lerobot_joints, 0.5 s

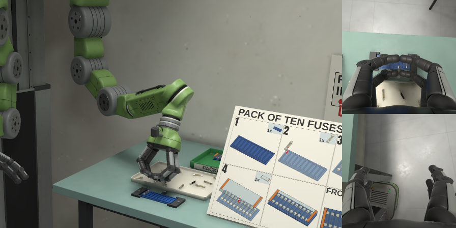R joints 58 -37 32 126 90 -140 95, 321 -320 56, 53 20 -82, 15 -98 -13, 126, tips 18 -74 147, 18 74 147, -18 74 147, -18 -74 147. L joints -8 -1 51 61 71 -124 71, 548 19 49, 9 -47 -88, -98 -21 1, 0, tips 18 8 130, 18 -6 130, -18 -9 130, -18 8 131. Torso joints 656. Base. Camera 1387 -953 590, -61 75 -26, 77 64 4
{"right_j1.pos": 58.3, "right_j2.pos": -36.8, "right_j3.pos": 32.0, "right_j4.pos": 125.9, "right_j5.pos": 90.4, "right_j6.pos": -140.4, "right_j7.pos": 95.2, "right_grip.pos": 100, "right_thumb_x.pos": 18.4, "right_thumb_y.pos": -73.8, "right_thumb_z.pos": 146.7, "right_index_x.pos": 18.4, "right_index_y.pos": 73.7, "right_index_z.pos": 146.7, "right_middle_x.pos": -18.4, "right_middle_y.pos": 73.7, "right_middle_z.pos": 146.7, "right_ring_x.pos": -18.4, "right_ring_y.pos": -73.6, "right_ring_z.pos": 146.7, "left_j1.pos": -7.7, "left_j2.pos": -0.8, "left_j3.pos": 51.1, "left_j4.pos": 60.9, "left_j5.pos": 70.7, "left_j6.pos": -124.2, "left_j7.pos": 70.9, "left_grip.pos": 0, "left_thumb_x.pos": 18.4, "left_thumb_y.pos": 7.5, "left_thumb_z.pos": 129.9, "left_index_x.pos": 18.4, "left_index_y.pos": -6.0, "left_index_z.pos": 129.9, "left_middle_x.pos": -18.4, "left_middle_y.pos": -8.5, "left_middle_z.pos": 130.5, "left_ring_x.pos": -18.4, "left_ring_y.pos": 8.3, "left_ring_z.pos": 130.6, "t1.pos": 655.8, "forward.pos": 0.0, "left.pos": 0.0, "turn_left.pos": 0.0}

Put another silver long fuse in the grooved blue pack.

{"right_j1.pos": 58.3, "right_j2.pos": -36.8, "right_j3.pos": 32.0, "right_j4.pos": 125.9, "right_j5.pos": 90.4, "right_j6.pos": -140.4, "right_j7.pos": 95.2, "right_grip.pos": 100, "right_thumb_x.pos": 18.4, "right_thumb_y.pos": -73.8, "right_thumb_z.pos": 146.7, "right_index_x.pos": 18.4, "right_index_y.pos": 73.6, "right_index_z.pos": 146.7, "right_middle_x.pos": -18.4, "right_middle_y.pos": 73.6, "right_middle_z.pos": 146.7, "right_ring_x.pos": -18.4, "right_ring_y.pos": -73.6, "right_ring_z.pos": 146.7, "left_j1.pos": -13.3, "left_j2.pos": 0.6, "left_j3.pos": 46.8, "left_j4.pos": 60.8, "left_j5.pos": 68.2, "left_j6.pos": -113.0, "left_j7.pos": 67.1, "left_grip.pos": 0, "left_thumb_x.pos": 18.4, "left_thumb_y.pos": 6.9, "left_thumb_z.pos": 129.6, "left_index_x.pos": 18.4, "left_index_y.pos": -5.0, "left_index_z.pos": 129.4, "left_middle_x.pos": -18.4, "left_middle_y.pos": -5.8, "left_middle_z.pos": 129.1, "left_ring_x.pos": -18.4, "left_ring_y.pos": 5.4, "left_ring_z.pos": 129.2, "t1.pos": 655.8, "forward.pos": 0.2, "left.pos": 0.1, "turn_left.pos": 0.0}
